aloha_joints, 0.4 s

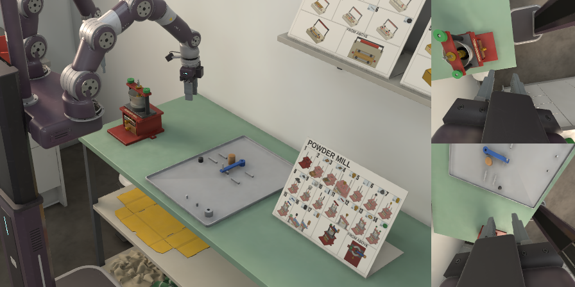R joints -1 29 25 82 0 44 58, 504 -179 1143, 1 0 -100, -84 -54 -1, 38. L joints 11 6 32 115 12 31 -132, 340 219 1143, -5 -13 -99, -94 34 1, 38. Torso joints 908. Base. Camera -815 -1944 2276, 54 66 -52, 78 -63 0
[0.188, 0.109, 0.562, 2.011, 0.217, 0.543, -2.300, 0.40, -0.015, 0.509, 0.431, 1.427, 0.001, 0.763, 1.016, 0.40, 0.908, 0.000, 0.000, 0.000]

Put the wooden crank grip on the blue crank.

[0.195, 0.111, 0.563, 2.008, 0.218, 0.544, -2.307, 0.40, -0.020, 0.509, 0.430, 1.426, 0.000, 0.764, 1.022, 0.40, 0.908, -0.001, -0.113, -0.002]
